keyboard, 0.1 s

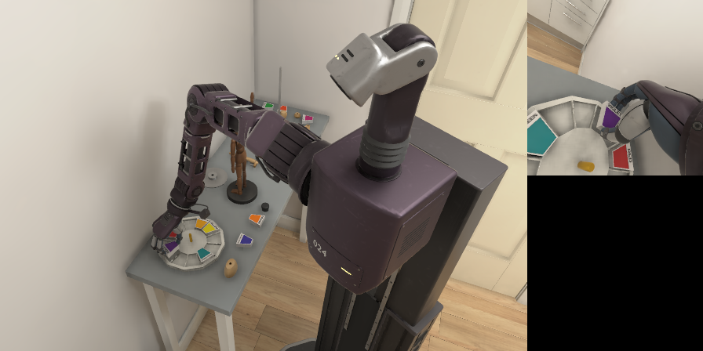R -264 995 751, 0 100 0, -77 0 -64, 37, tips 12 14 104, 20 64 105, 6 64 105, -9 36 47, -18 35 42. Base. Camera 1042, 0 69 72, 100 0 0

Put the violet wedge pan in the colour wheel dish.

> x14
